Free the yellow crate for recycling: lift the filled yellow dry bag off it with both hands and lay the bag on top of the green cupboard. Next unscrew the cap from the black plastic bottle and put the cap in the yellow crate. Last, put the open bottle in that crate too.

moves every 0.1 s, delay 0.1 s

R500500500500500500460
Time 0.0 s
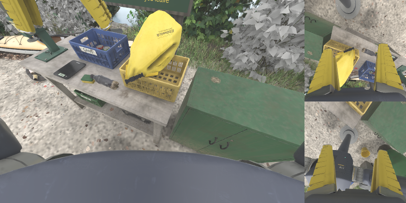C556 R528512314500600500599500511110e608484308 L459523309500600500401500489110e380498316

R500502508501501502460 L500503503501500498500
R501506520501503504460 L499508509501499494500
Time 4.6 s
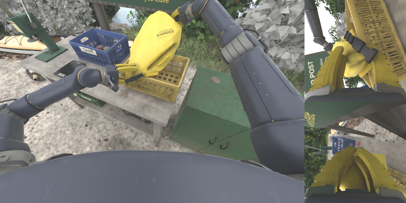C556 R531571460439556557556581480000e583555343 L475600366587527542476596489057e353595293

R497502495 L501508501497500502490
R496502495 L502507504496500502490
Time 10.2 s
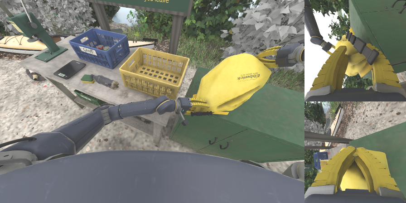C556 R653591386474563573553573456000e667560257 L571624323598521506480598496044e429632314

R495523495 L506520501
R494519497 L506514502499500503500
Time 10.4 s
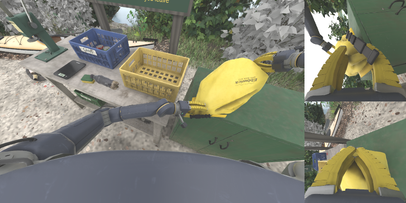C556 R655599384475563573553573456000e668561255 L572632322598520505480598496044e429634312

R494516497 L506511503
R494509497 L505506503
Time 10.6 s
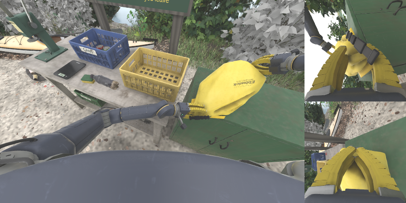C556 R655602384475563573553573456000e668562255 L572635322598521505480598496044e429635311

hold
hold
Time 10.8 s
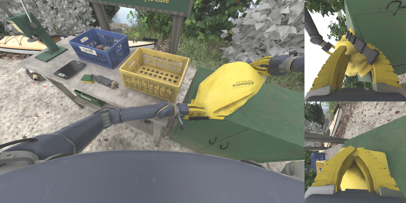C556 R655604384474563573552573456000e668562255 L572637322598521505479598496044e429636311

hold
hold
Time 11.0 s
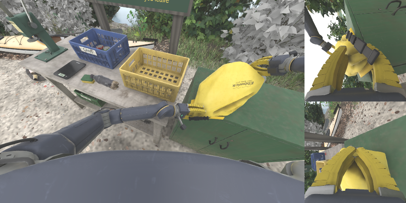C556 R655604384474563573552573455000e668562255 L572637322598521505479598496044e429636311

hold
hold
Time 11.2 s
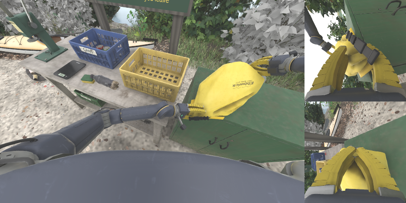C556 R655604384474563573552573455000e668562255 L572637322598521505479598496044e429636311

R498503500 L502499502499500502535
R502506504 L499500501
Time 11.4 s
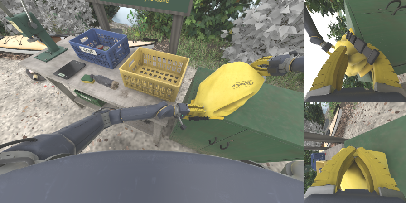C556 R655604384474563573552573455000e668562255 L572637322598521505479598496044e429636311

R507505506 L497500500
R510503508 L495499499
